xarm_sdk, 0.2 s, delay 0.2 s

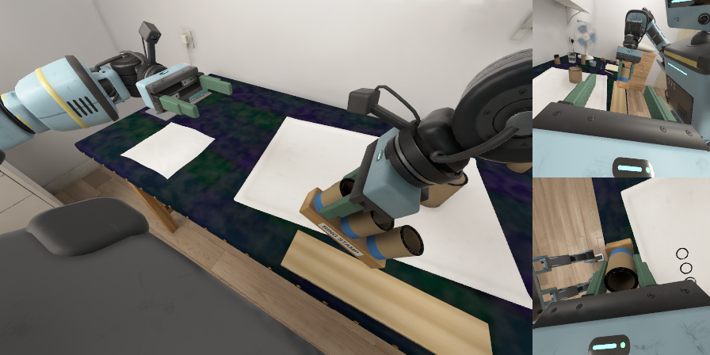R 416 35 980, -1 44 -90, 100 1 0, 42. L 451 302 1067, 0 -100 0, -100 0 -1, 85. Base. Head 30 49. Camera 203 39 1241, 57 33 -75, 50 -87 0
right.set_servo_cartesian([416.1, 35.0, 979.9, -179.8, -25.9, 90.5])
right.set_gripper_position(326)
left.set_servo_cartesian([450.7, 302.2, 1067.1, -87.4, -89.5, 177.5])
left.set_gripper_position(653)
base.move(0.0, 0.0, 0.0)
head.move(30.1, 48.6)

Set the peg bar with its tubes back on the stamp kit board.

right.set_servo_cartesian([406.1, 46.5, 943.1, -179.8, -8.8, 90.5])
right.set_gripper_position(252)
left.set_servo_cartesian([450.6, 302.3, 1067.3, -95.1, -89.5, 185.2])
base.move(0.1, -0.1, 0.0)
head.move(30.0, 48.4)
